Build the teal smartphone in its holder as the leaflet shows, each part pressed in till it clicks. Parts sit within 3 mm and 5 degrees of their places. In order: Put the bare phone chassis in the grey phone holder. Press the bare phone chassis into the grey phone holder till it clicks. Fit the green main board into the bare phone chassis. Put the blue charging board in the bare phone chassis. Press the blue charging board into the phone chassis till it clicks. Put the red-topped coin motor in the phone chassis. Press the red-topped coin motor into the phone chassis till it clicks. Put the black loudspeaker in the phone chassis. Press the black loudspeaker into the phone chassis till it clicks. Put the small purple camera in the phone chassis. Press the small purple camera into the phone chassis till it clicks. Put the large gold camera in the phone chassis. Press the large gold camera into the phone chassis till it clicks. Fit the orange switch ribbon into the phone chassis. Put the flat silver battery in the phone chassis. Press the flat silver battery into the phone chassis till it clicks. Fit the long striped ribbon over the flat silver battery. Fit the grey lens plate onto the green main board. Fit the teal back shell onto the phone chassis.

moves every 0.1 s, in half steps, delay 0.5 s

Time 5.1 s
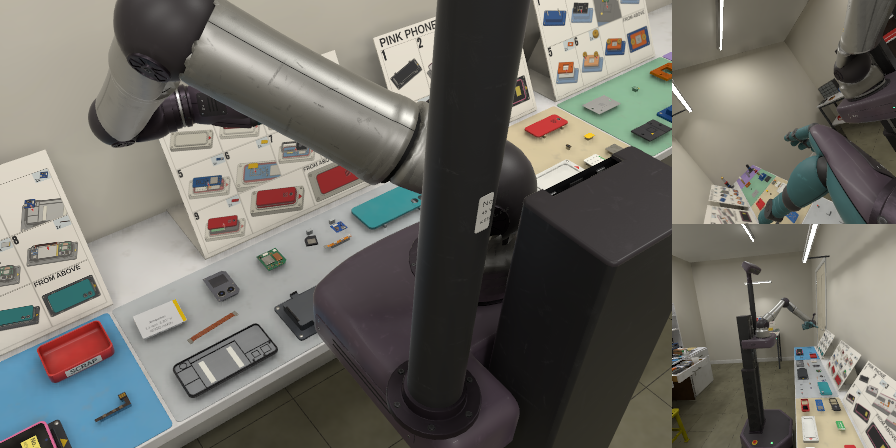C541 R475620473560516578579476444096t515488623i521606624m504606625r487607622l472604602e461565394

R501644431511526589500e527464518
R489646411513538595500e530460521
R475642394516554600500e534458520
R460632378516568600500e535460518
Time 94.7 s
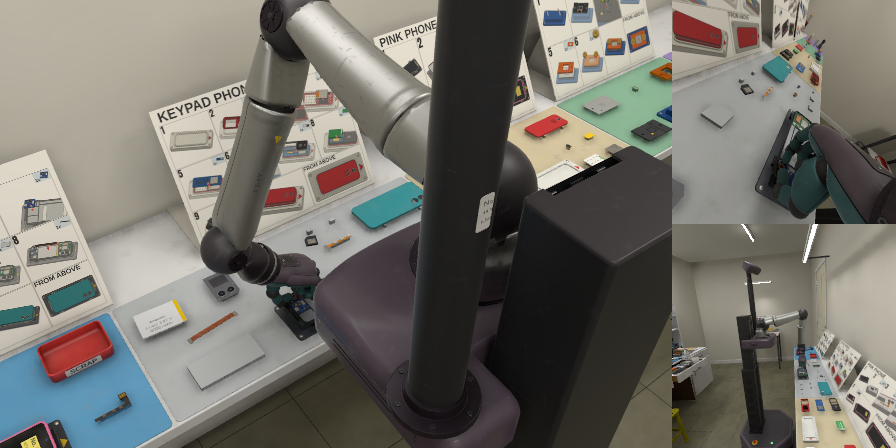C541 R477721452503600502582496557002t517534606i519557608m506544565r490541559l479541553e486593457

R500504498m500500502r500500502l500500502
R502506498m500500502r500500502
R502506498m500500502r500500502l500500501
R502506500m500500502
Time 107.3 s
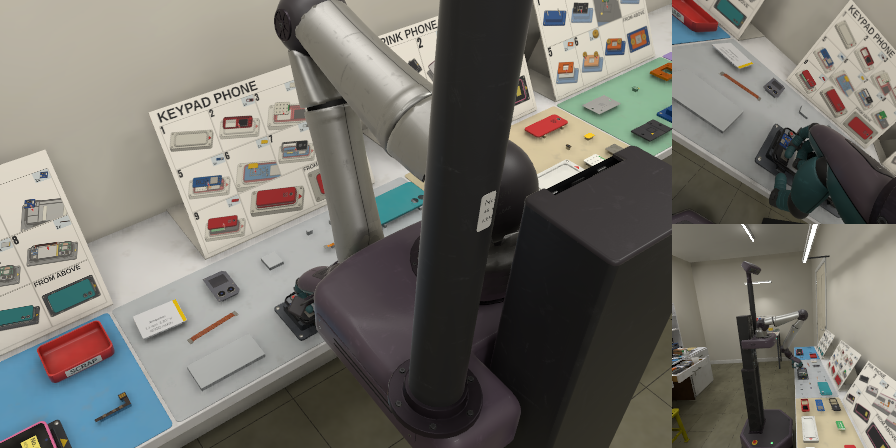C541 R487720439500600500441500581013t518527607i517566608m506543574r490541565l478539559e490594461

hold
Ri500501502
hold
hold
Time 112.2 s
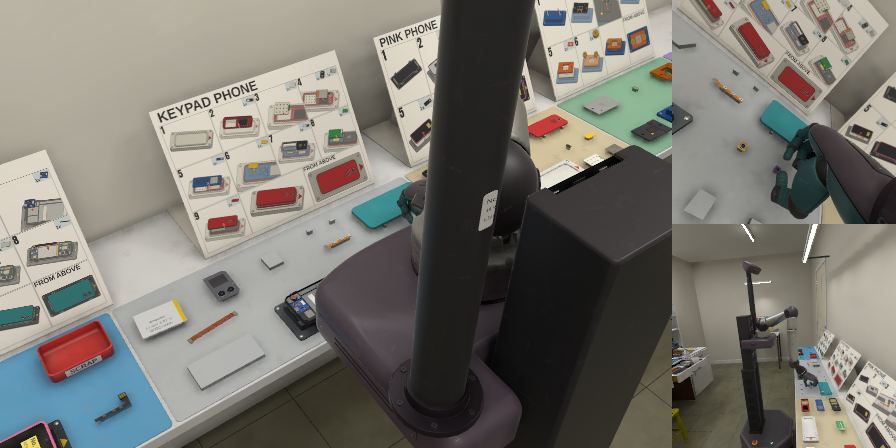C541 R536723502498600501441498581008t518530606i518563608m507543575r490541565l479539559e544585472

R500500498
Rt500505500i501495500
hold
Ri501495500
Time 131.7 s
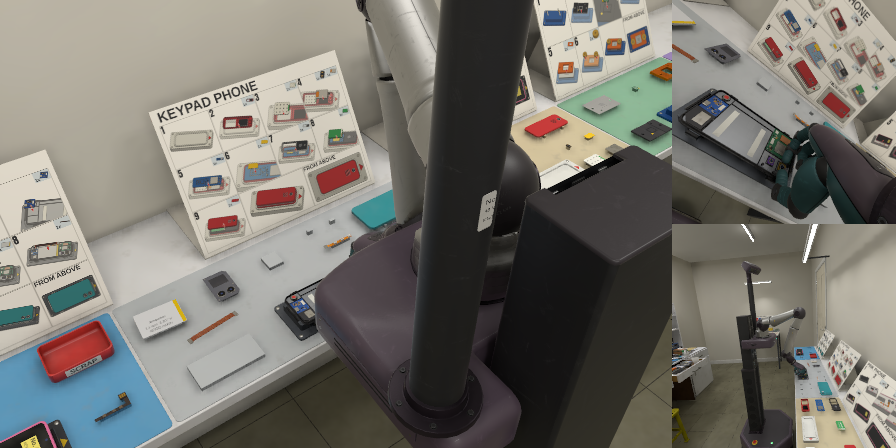C541 R510721462500600500446501584004t518532606i519558609m506545563r490543556l478542551e517588471

R511486486500502500500i499500500m500499502r500500502
R519488478500506500500i499499500m500499504l500500502
R519492478t499500500m500499505r500500502l501498503
Rr500500502l501498503
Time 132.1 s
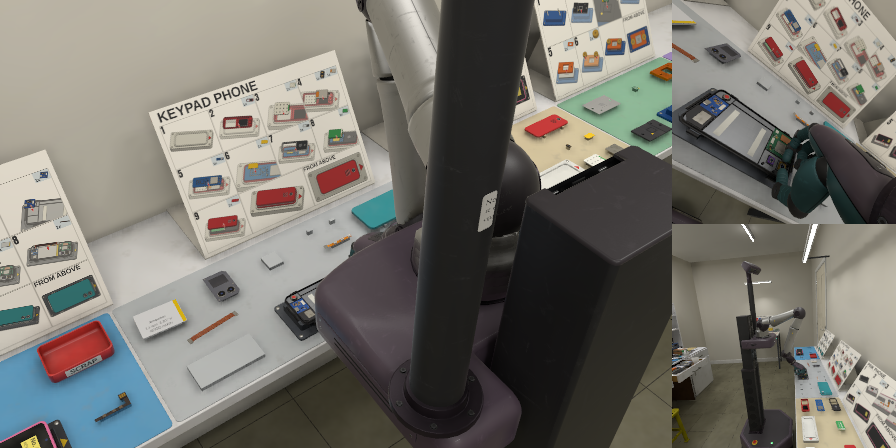C541 R510721462500600499446501584003t518534606i519559608m506544568r490542558l478540552e517588471

Rl501498503
Rm500501502r500500502l500500502
Rr500500502
Rl500500501
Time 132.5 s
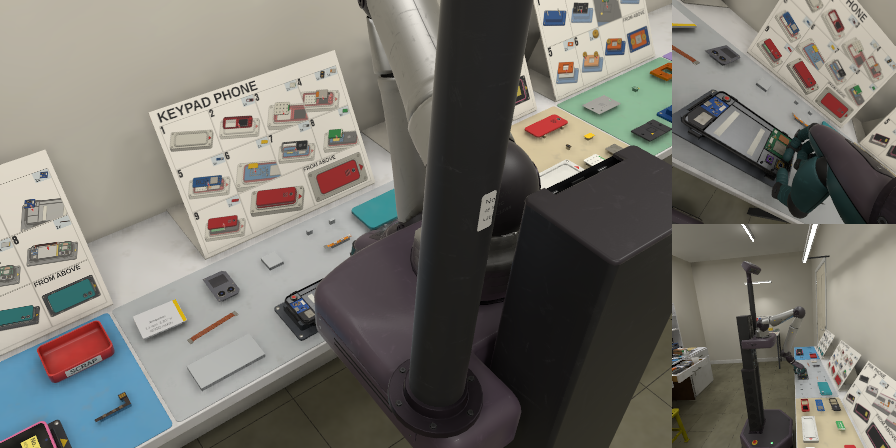C541 R511720461500600500446501584003t518534606i518561608m506543569r490542560l478540554e518587470

Rr500499502l500500501
Rl500500501
hold
Rr500499501l500501501
hold
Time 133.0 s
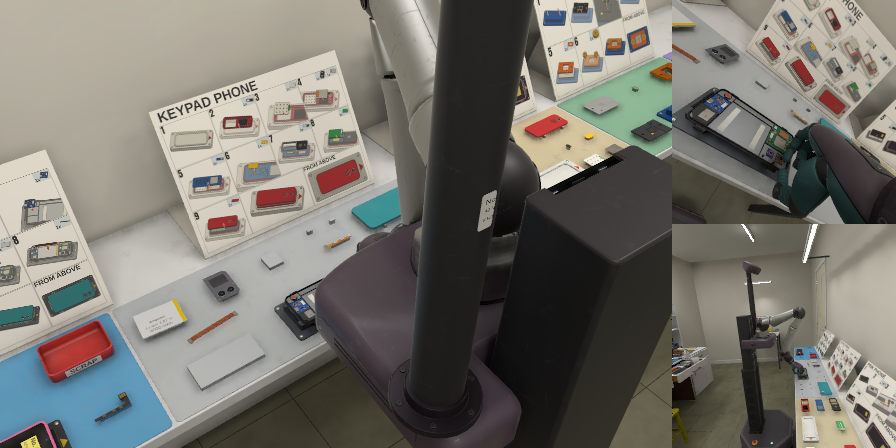C541 R513719459500600500448501585003t517534606i518561608m506544574r490542564l479539558e518588471

hold
R500500498502504500500
R501502496502508500500
R501504496500512500500
R501506496500514500500
R500506498500512500500
R500504498500510500500
R500502498
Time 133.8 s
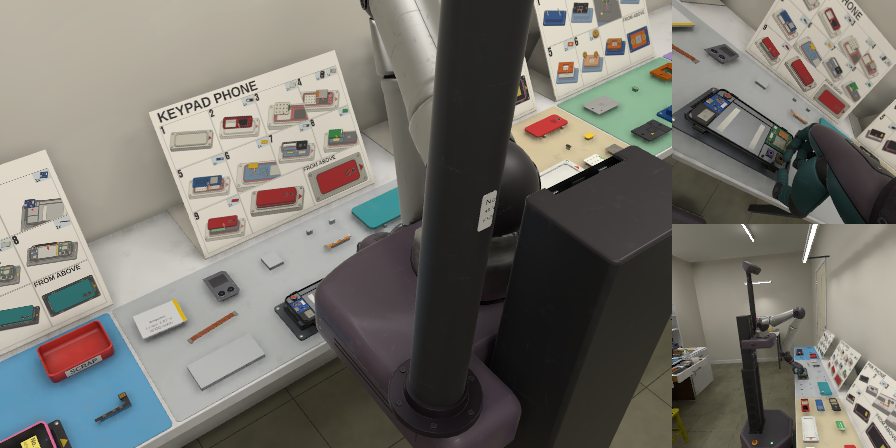C541 R513719459500600500449500586003t517534606i518561608m506544574r490540566l478539560e518588471

R500502498
R502502498500498500500
R502502500500494500500
R502500500500490500500
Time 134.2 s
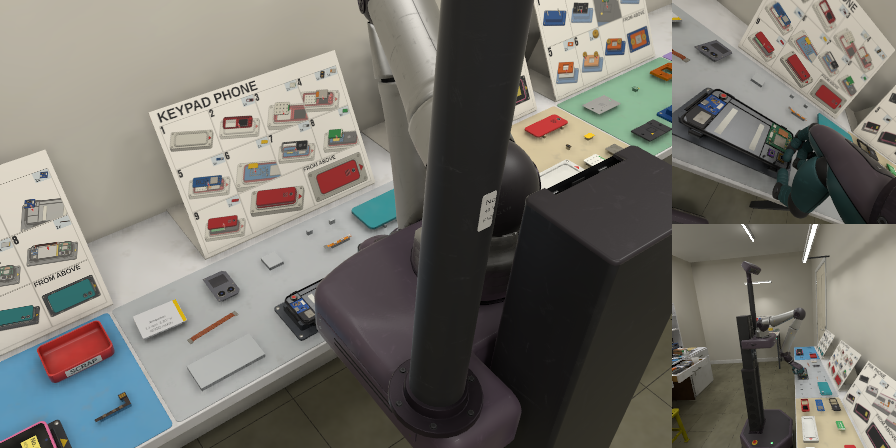C541 R513720459500600500455500589003t517534606i518561608m506544574r490540566l478539560e518589471

R502500500500488500500
R502500500500488500500
R502500498500488500500
R502500498500488500500
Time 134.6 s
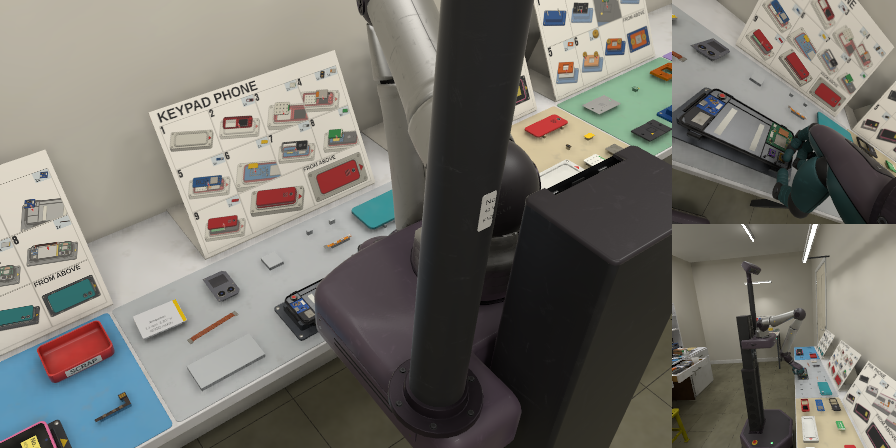C541 R513721459500600500456500590003t517534606i518561608m506544574r490540566l478539560e518590471

R502502498500488500500
R502502500500486500500i500499499
R502502500500488500500
R502504500500490500500
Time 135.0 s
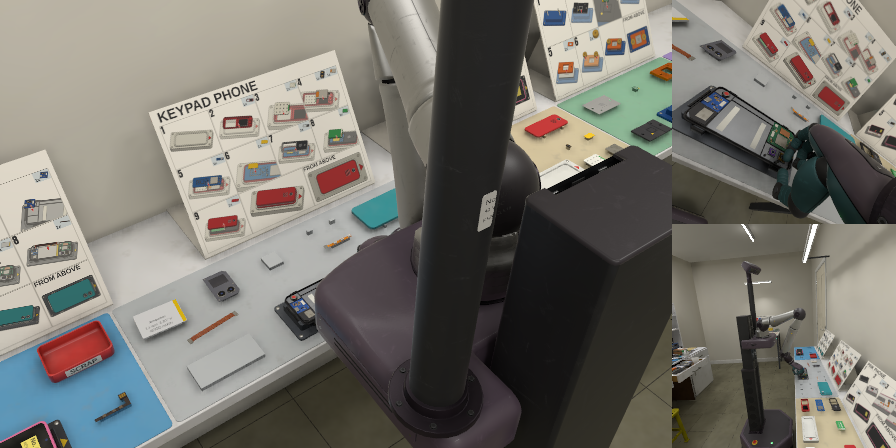C541 R513721459500600500450500587003t517534606i518561608m506544574r490540566l478539560e518590471

hold
R502504498
hold
Ri500500501
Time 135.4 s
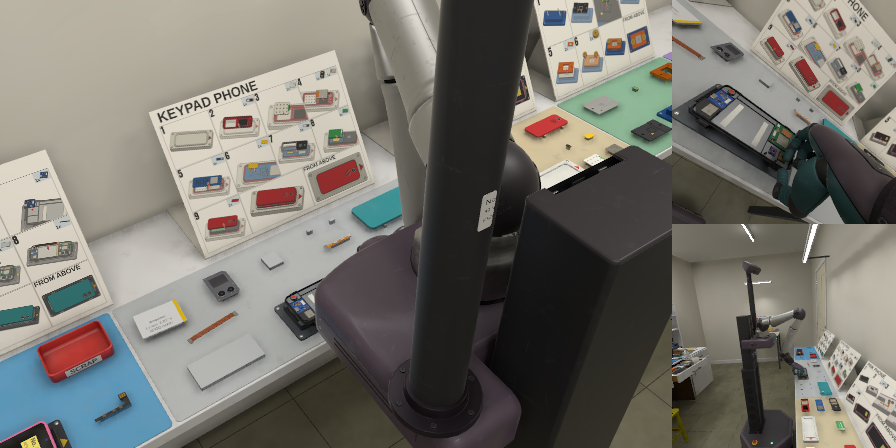C541 R513721459501600500444501583003t517534606i518560608m506544574r490540566l478539560e518590471

hold
hold
R500496498500500500500
R500490498
R500480498
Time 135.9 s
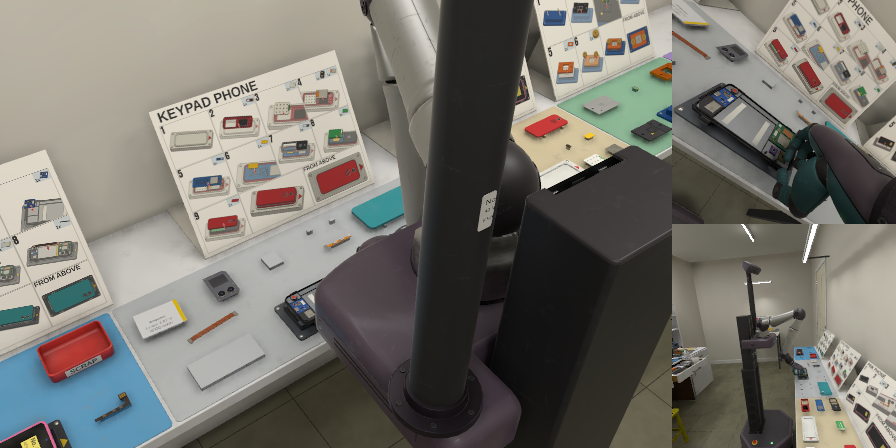C541 R513722459500600500441500581003t517534606i518560607m506544574r490540566l478539560e519590471

R500474498500498500500
R500470500500492500500
R499470506500482500500t500498500i500502500e497462487
R492472517500466502500
R485472529500452502500t500497500i499503500
R478476544502438502500
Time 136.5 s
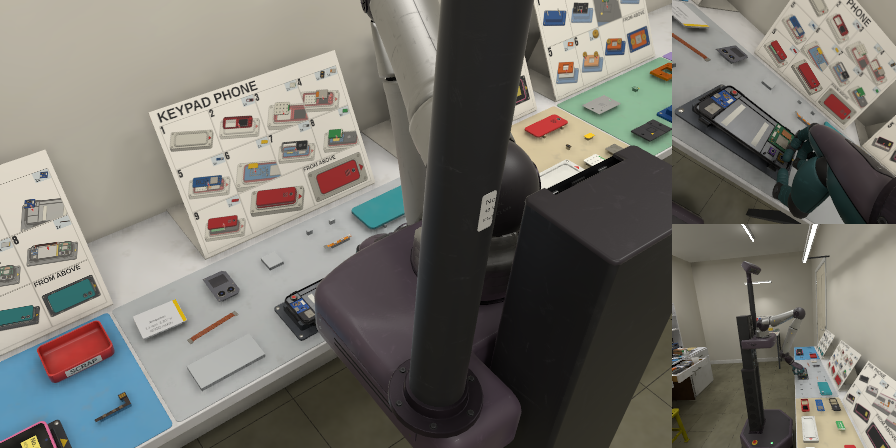C541 R513721459500600500441500581003t517534606i518560608m506544574r490540566l478539560e519589471

R473480555502430500500t500496500i499504500
R469486565502424500500
R468490571500420500500t500496500i500504500e498480491
R467494573500420500500e487496495
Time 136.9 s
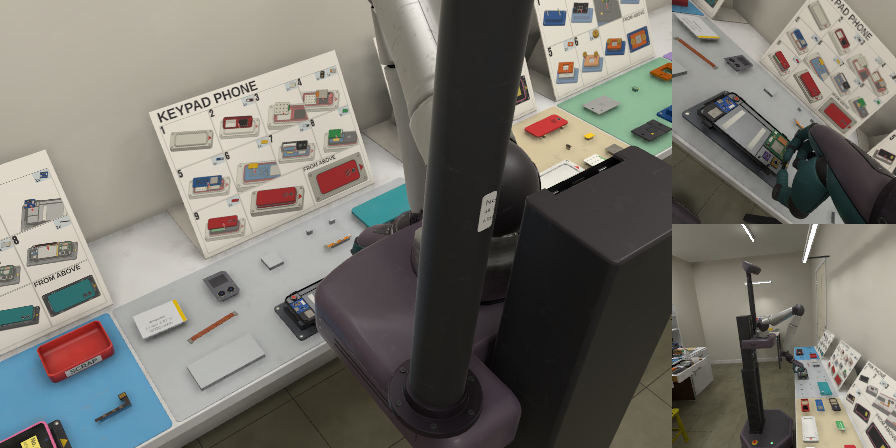C541 R512716460500600500435500576005t517533606i518561608m506544574r490540566l478539560e518583469

R465500574500418500500e471514500
R465506572500420500500e460532503
R466510570500420502500
R467516566498420502500
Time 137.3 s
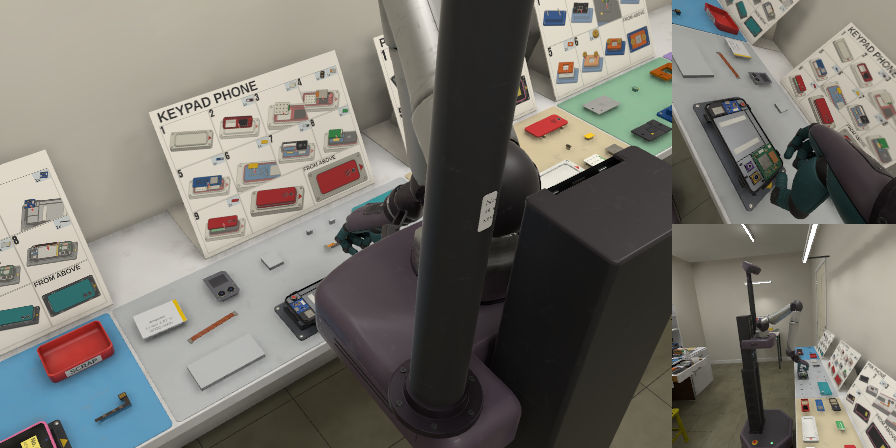C541 R507713470499600501410499543011t517529606i517566608m506544574r490540566l478539560e520576467

R469522563498422502500
R476528552500430500500
R481530541500440500500
R488528526500456500500
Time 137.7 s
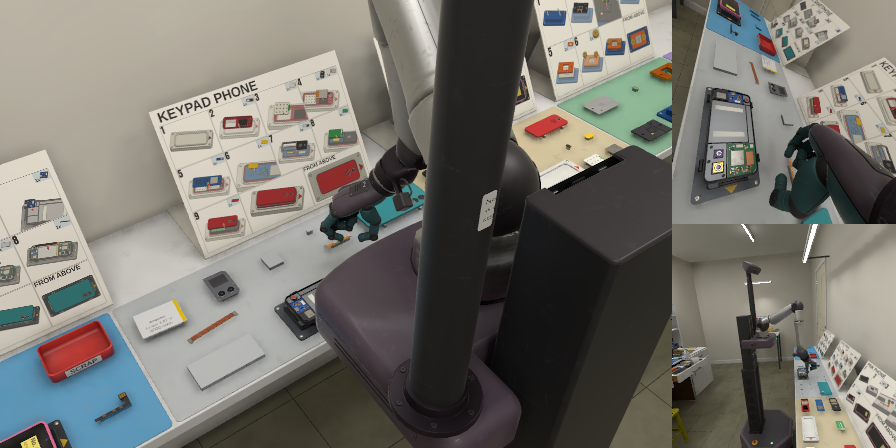C541 R501713482499600500400499499014t517527606i518568608m506544574r490540566l478539560e517576466

R493524515500468500500
hold
hold
R500502498
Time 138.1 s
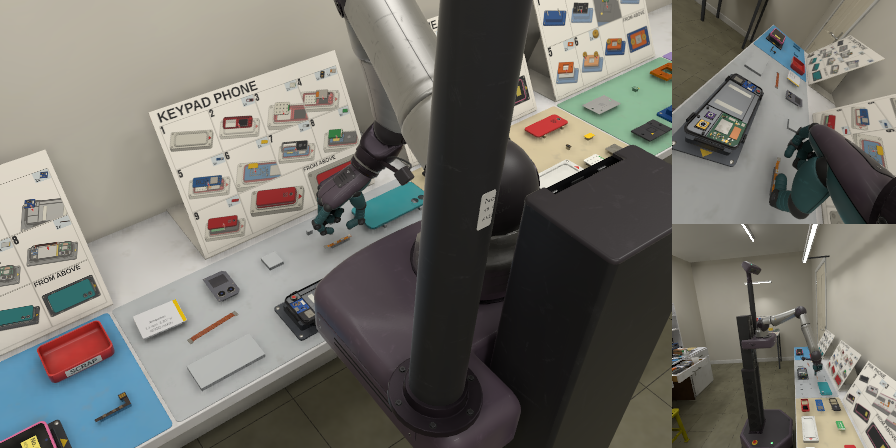C541 R497716492498600499409498458014t517527606i518568608m506544574r490540566l478539560e509587468

hold
hold
hold
hold
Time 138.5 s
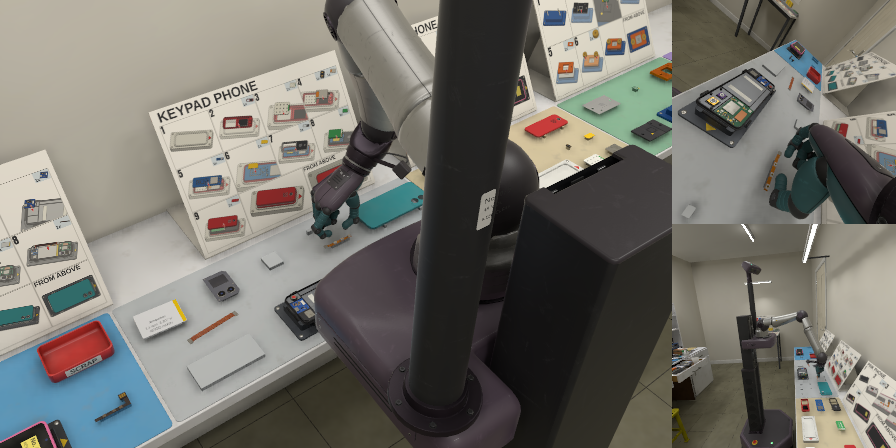C541 R495720495498600498418498443014t517527606i518568608m506544574r490540566l478539560e507595469

hold
R502502498
R502508498500498500500
R503518497
R503524497
R503524497
R501520496
R500512498
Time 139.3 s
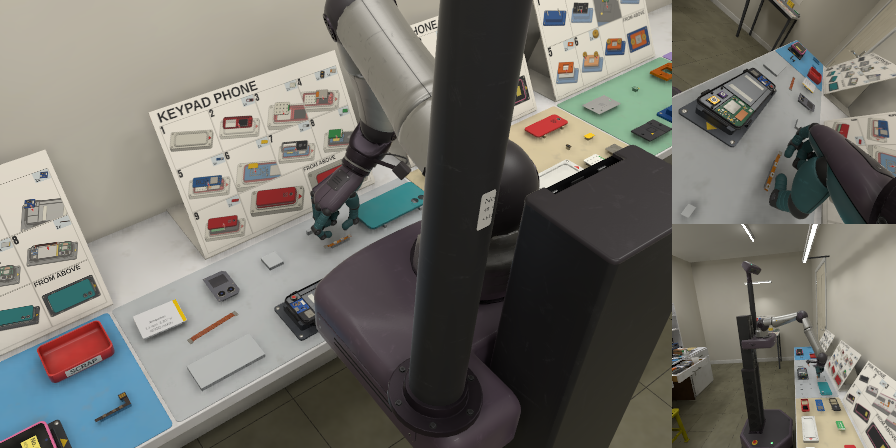C541 R495720495498600498418498443014t517527606i518568608m506544574r490540566l478539560e506595469

R500506498
hold
hold
Rt500505500i500494499
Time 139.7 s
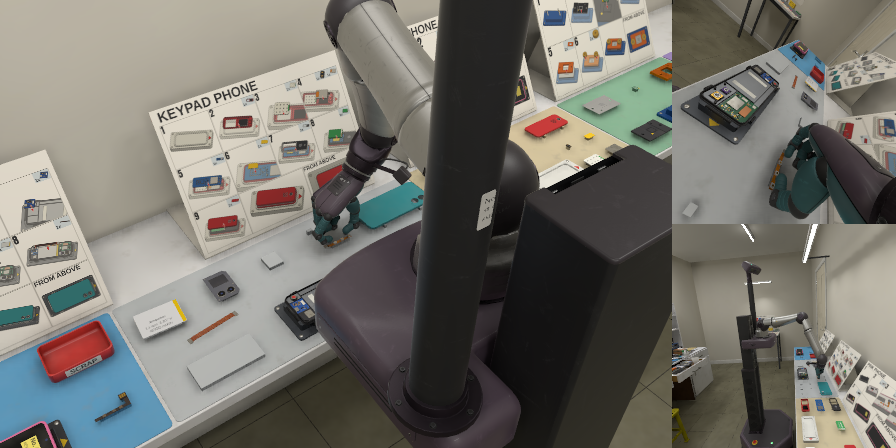C541 R496724495498600498419498442014t517527606i518568608m506544574r490540566l478539560e506599469

hold
Ri500495500
Rt500497500
Rt500499499i500498499
Rt500502498i501496497m500500497r500500498l501500498
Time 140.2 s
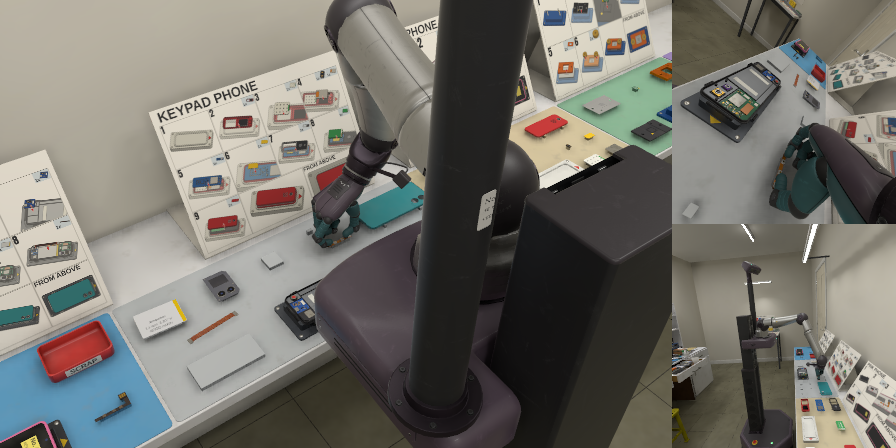C541 R495725495499600498419498442014t517527606i518568608m506544574r490540566l478539560e507600470

Rt500506498i501494497r500500497
Rm500500497l501500497
Ri501493497m500500497r500500497
R500500498m500500497r500500497l501500497
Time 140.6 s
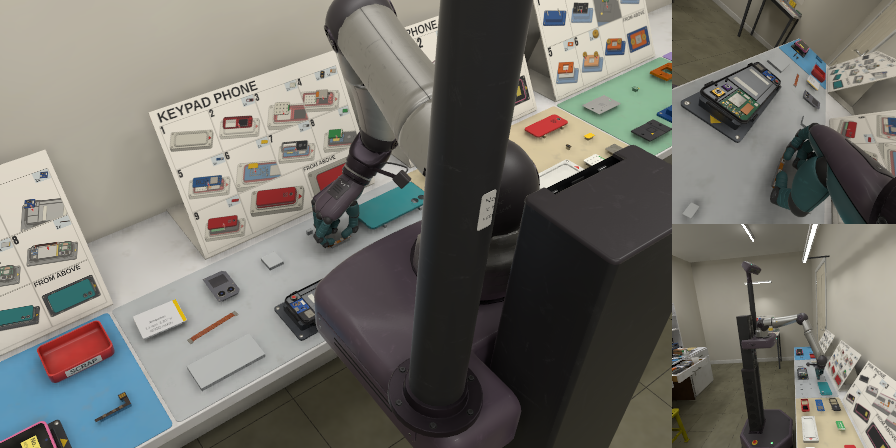C541 R495725495499600498419498442009t517530606i518563608m506544574r490540566l478539560e507600470

Rt501505498m500500497r500500497
Rm500500497r500500497l500500498
Rm500500497r500500497l500500498
hold
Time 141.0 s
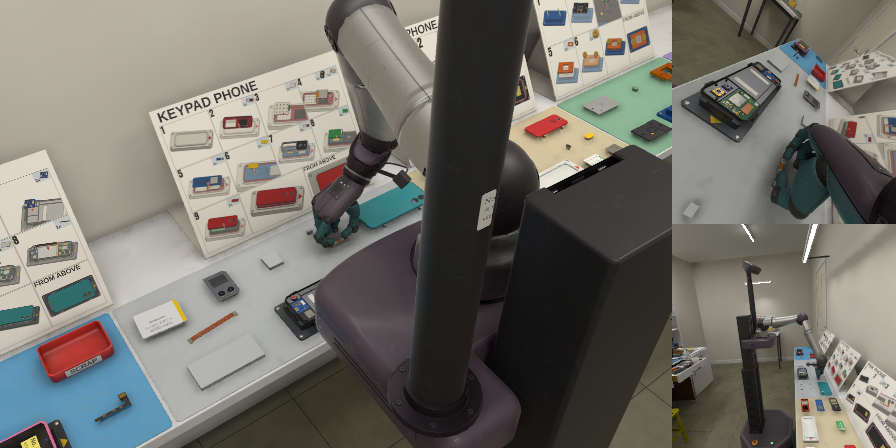C541 R496725495499600498419498442009t517530606i518563608m507544571r490540563l479539557e507600470

Rm500500497r499501498l500501498
R500492498
R500484498
R500472498500504500500m500501498r500501499l500501499
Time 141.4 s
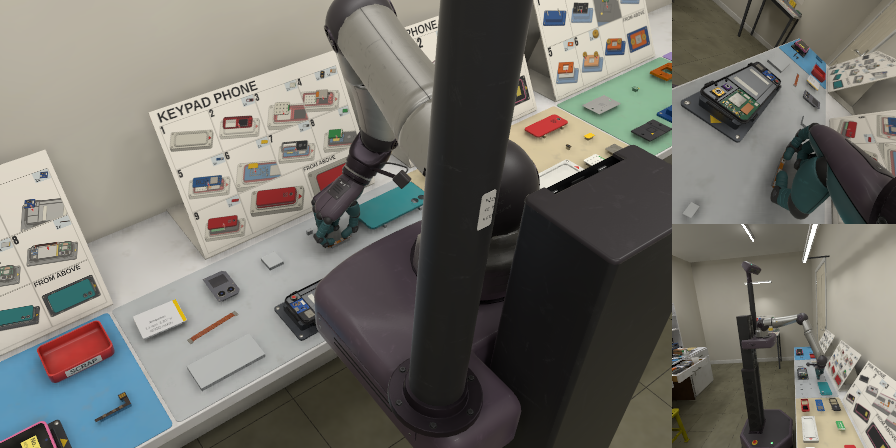C541 R496725495499600498419498442009t517530606i518563608m507544567r491540560l479539554e507600470

R502464498500510500500
R501464496500522500500
R502470492500534500500r500502499l500501499
R499476487500548500500
R500480484502556500500
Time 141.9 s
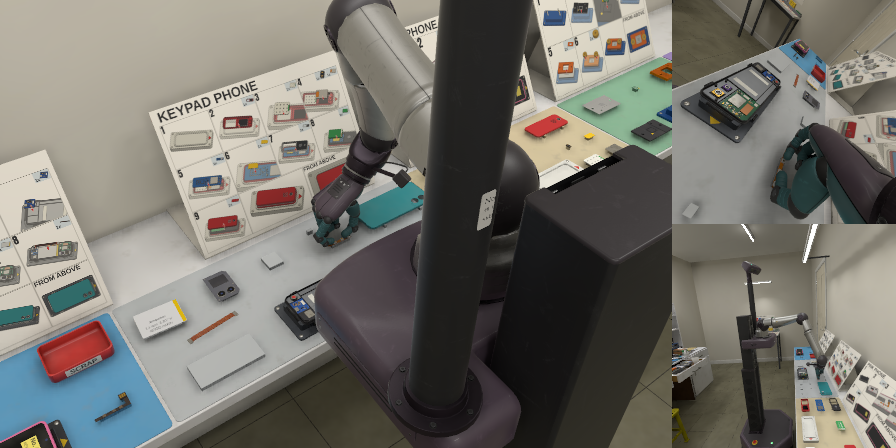C541 R495725495499600498419498442009t518530606i518563608m507544564r490541557l479541552e506599470

R499482479502564500500e530448496
R497484477502570500500e534446495
R498486473500574500500
R498486471500574500500
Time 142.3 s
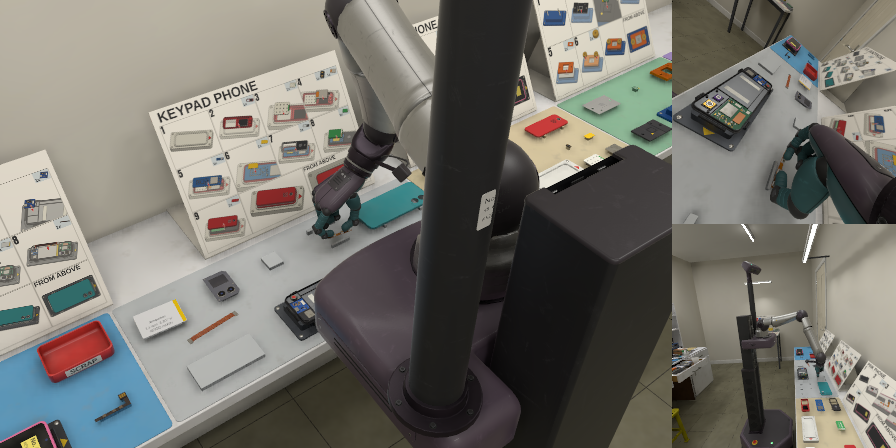C541 R495720494499600499413498450009t518530607i518563608m507545562r490542556l478542551e507593469

R499488469500574500500
R497488469500574500500
R497490469498574498500
R497492469498574498500
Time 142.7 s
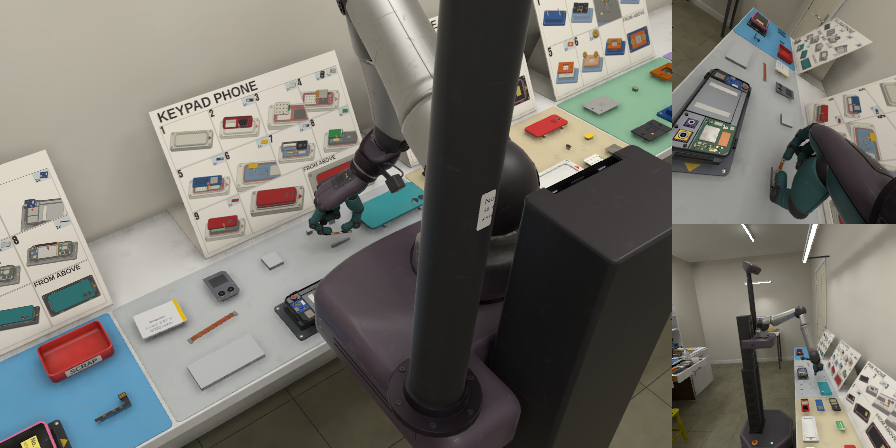C541 R495717492498600500402498481009t518530607i518563608m507545562r490543556l478542551e511585468

R499494469498574498500
R499496467500576498500
R499496467500576498500
R499496469500576498500t499505497
